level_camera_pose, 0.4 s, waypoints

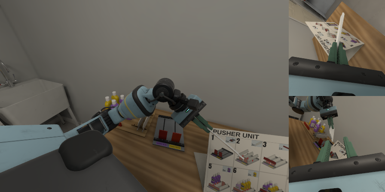R 345 255 35, -41 -1 91, 66 -70 29, 36. L 225 293 262, 75 59 -30, -66 70 -29, 3. Base. Head 41 31. Camera 1432, 0 52 85, 100 0 0
R586564259459499591566430529036 L556573315575559470434570471003 B500500500 E500500

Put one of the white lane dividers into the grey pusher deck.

R586564259459499591566430528036 L559550327576565496446560442000
